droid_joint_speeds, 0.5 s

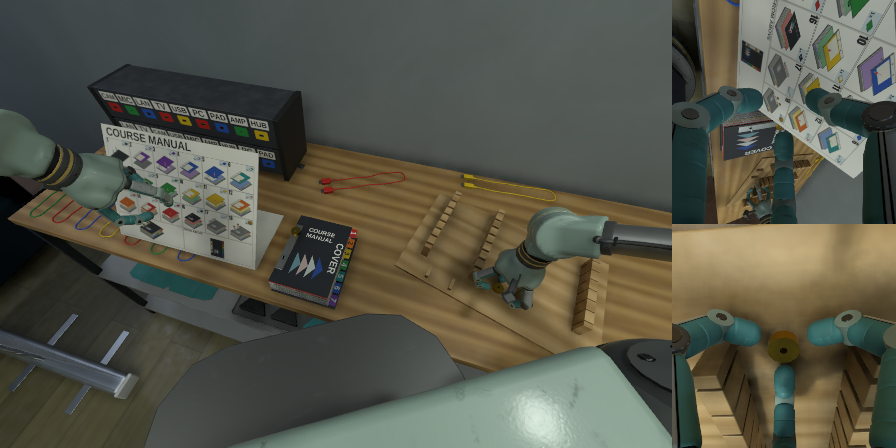R joints 46 85 -83 115 87 -68 45, 292 -470 12, 0 0 -100, 99 15 0, 40, tips 0 -28 133, 25 14 132, -24 14 132. L joints 83 58 -80 105 -115 80 35, 546 253 235, 30 -33 -89, 94 25 23, 40, tips 0 28 147, 24 -14 146, -24 -14 146. Torso joints 421. Base. Head -13 52. Camera 98 -18 648, 60 -14 -79, -23 -97 0

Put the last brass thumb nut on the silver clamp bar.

[-0.01, -0.01, -0.01, -0.02, -0.01, 0.02, -0.01, 0.72, 0.000, 0.000, 0.000, 0.000, 0.000, 0.000, 0.000, 0.000, 0.000, 0.00, 0.00, 0.00, 0.00, 0.00, 0.00, 0.00, 0.72, 0.000, 0.000, 0.000, 0.000, 0.000, 0.000, 0.000, 0.000, 0.000, 0.000, 0.000, 0.000, 0.000, 0.00, 0.00]
